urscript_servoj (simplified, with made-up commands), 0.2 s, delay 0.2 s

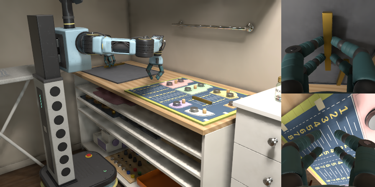R joints 84 55 -86 99 93 -91 73, 468 -240 83, -10 6 -99, 87 -47 -12, 22, tips 18 -19 131, 19 19 131, -19 19 131, -19 -19 131. L joints 73 58 -75 59 81 -80 -83, 563 481 37, 10 1 -100, -12 99 0, 7, tips 19 11 130, 19 -12 131, -19 -12 130, -19 11 130. Torso joints 596. Base. Camera -543 -1533 506, 54 78 -31, 81 -58 -4
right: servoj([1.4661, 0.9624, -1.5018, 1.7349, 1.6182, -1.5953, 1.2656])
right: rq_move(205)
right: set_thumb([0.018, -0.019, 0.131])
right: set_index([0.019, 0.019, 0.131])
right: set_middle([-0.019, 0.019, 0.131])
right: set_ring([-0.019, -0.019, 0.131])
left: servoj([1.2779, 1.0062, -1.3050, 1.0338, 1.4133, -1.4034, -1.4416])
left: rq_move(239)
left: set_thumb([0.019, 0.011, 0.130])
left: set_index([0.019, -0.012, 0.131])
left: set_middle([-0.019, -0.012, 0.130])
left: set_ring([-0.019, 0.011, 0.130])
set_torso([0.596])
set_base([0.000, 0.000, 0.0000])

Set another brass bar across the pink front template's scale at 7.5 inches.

right: servoj([1.4659, 0.9633, -1.5019, 1.7358, 1.6179, -1.5947, 1.2655])
right: set_index([0.019, 0.020, 0.131])
right: set_ring([-0.019, -0.020, 0.131])
left: servoj([1.3206, 1.0837, -1.2717, 1.2983, 1.4212, -1.5204, -1.3831])
left: rq_move(255)
left: set_thumb([0.019, -0.015, 0.114])
left: set_index([0.019, 0.027, 0.102])
left: set_middle([-0.019, 0.026, 0.103])
left: set_ring([-0.019, -0.026, 0.103])
set_base([0.000, 0.000, -0.0001])
